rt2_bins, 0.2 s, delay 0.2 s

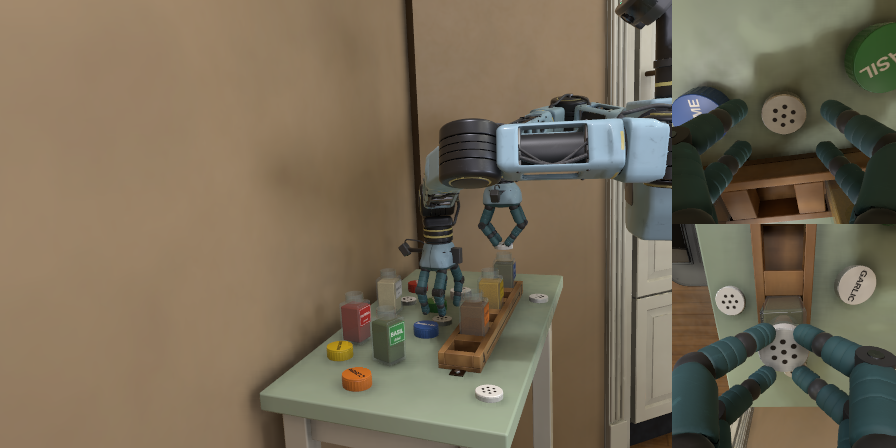R 378 -160 138, 0 0 -100, 100 0 0, 12, tips 20 -13 129, 19 15 130, -19 14 129, -19 -14 129. L 470 49 42, 0 0 -100, -17 -99 0, 52, tips 19 34 131, 19 -34 131, -19 -34 131, -19 35 131. Base. Camera 135 1168 420, 45 -88 -17, -90 -44 -7

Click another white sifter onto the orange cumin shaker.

0 128 128 123 128 128 128 255 128 128 128 128 128 128 128 128 128 128 128 128 128 128 121 128 128 128 169 128 126 128 128 130 128 128 130 128 128 126 128 128 128 128
